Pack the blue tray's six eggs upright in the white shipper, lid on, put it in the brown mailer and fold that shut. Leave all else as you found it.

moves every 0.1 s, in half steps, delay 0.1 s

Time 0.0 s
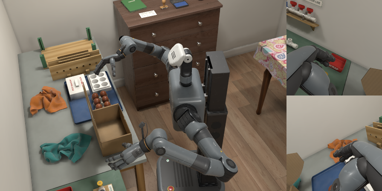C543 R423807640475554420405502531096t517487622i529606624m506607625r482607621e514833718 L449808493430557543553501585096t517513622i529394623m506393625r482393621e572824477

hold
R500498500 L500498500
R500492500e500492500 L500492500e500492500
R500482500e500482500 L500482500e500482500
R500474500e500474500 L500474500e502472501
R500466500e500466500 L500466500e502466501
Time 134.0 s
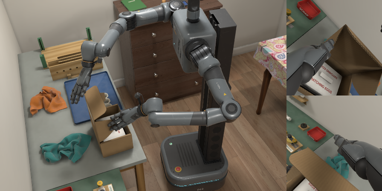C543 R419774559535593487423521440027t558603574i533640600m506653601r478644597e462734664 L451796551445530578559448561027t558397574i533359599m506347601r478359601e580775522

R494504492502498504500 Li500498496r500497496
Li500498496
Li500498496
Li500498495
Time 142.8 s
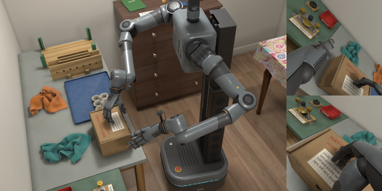C543 R445823567529595489424516437071t517502624i528591625m506590624r484586622e461757678 L475799525444530577558448562028t558397574i533358596m506347602r478357599e600775535

R502448501t500486498i501513499m500515500r498518499
R505430507i501508498 Lr500498497
R516424521r499506499 Lr500497496
R528426539
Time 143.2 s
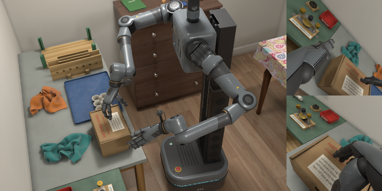C543 R446811568529595488424516437096t517488622i529604624m506606625r482605621e460751680 L475799525444530577558447562028t558397574i533358596m506347602r478357599e600774535

R540438555e492466559
R548450564e496466564 Lr500498498
R550456568e502476569
R550460568e506482568 Lr500498497
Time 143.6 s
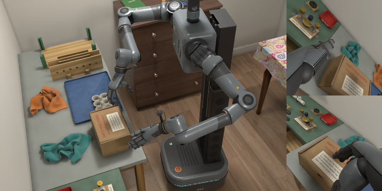C543 R455798581529595488424515437096t516487622i529602625m506607624r482607621e458744692 L475799525444530577558447562028t558397574i533358596m506347602r478356598e600775535

R548464564e509478565 Lr500497496
R543468557
R531474541 Lr500498497
R521486525 Lr500498497
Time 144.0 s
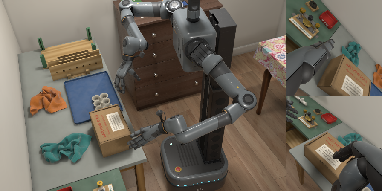C543 R465790594529595488424515437096t516487622i529602625m506607624r482607621e460739706 L475799525444530577558448562028t558397574i533358596m506347602r478355596e600774535

R511494512
Lr500498498
hold
Lr500498497
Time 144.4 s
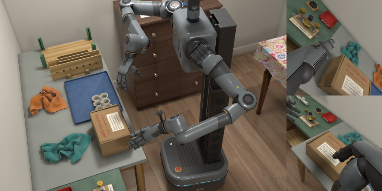C543 R466789596529595489424516437096t516487622i529602625m506607624r482607621e461738709 L475799525444530577558447562028t558397574i533358596m506347602r478355597e600774535

hold
Lr500501500
Lr500502502
hold
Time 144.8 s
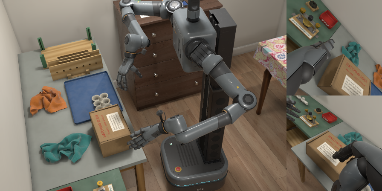C543 R467789596529595489424516437096t516487622i529602625m506607624r482607621e461738709 L475799525444530577558448562028t558397574i533358596m506347602r478355596e600774535

hold
hold
hold
hold
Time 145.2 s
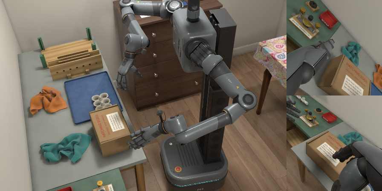C543 R467789596529595489424516437096t516487622i529602625m506607624r482607621e461738709 L475799525444530577558448562028t558397574i533358596m506347602r478356597e600774535

hold
hold
